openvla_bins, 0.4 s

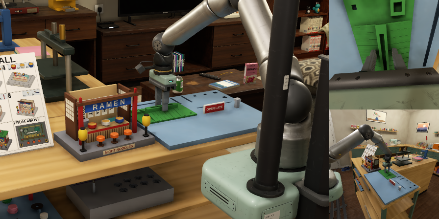R -11 -14 1895, -3 94 35, -51 -32 80, 36. Base. Camera 701, 4 -94 -35

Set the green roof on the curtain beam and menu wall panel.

128 124 126 128 128 128 0 128 128 128
